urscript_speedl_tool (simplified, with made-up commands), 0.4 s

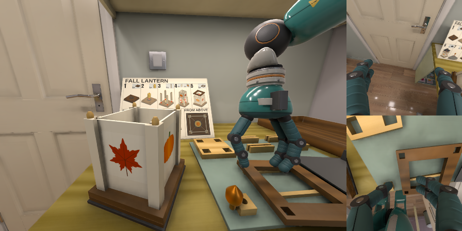R 178 145 204, -2 97 -22, 100 0 -8, 49, tips 0 -34 146, 12 33 146, -12 33 147. L -472 -101 117, -15 64 75, 98 -1 21, 126, tips 0 75 145, 12 -74 147, -12 -74 147. Base. Head 0 14. Camera 215, 0 24 97, 100 0 0

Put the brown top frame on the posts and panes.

right: speedl(in_tool([0.013, 0.008, 0.041, -0.02, -0.02, -0.08]), a=5)
right: rq_move(154)
right: set_thumb([0.000, 0.000, 0.000])
right: set_index([0.000, 0.000, 0.000])
right: set_middle([0.000, 0.000, 0.000])
left: speedl(in_tool([0.000, 0.000, 0.000, 0.00, 0.00, 0.00]), a=5)
left: rq_move(0)
left: set_thumb([0.000, 0.000, 0.000])
left: set_index([0.000, 0.000, 0.000])
left: set_middle([0.000, 0.000, 0.000])
set_base([0.000, 0.000, 0.000])
set_head([0.00, 0.00])
